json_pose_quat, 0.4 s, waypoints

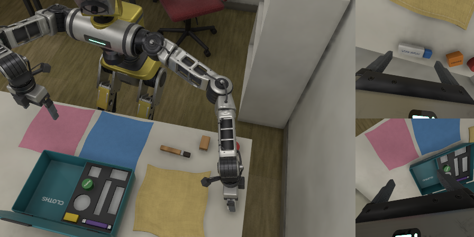R 458 -16 310, 0 0 -100, 0 100 0, 110. L 378 670 60, -6 20 -98, -97 -26 0, 110. Base. Camera 833 647 1132, -52 -22 -82, -39 92 0
{"right": {"position": [0.458, -0.016, 0.310], "rotation": [0.000, 0.000, -1.000, 0.000], "gripper": 0.110}, "left": {"position": [0.378, 0.670, 0.060], "rotation": [0.062, -0.790, 0.604, 0.083], "gripper": 0.110}, "base": [0.000, 0.000, 0.000]}

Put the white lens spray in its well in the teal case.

{"left": {"position": [0.378, 0.670, 0.041]}}
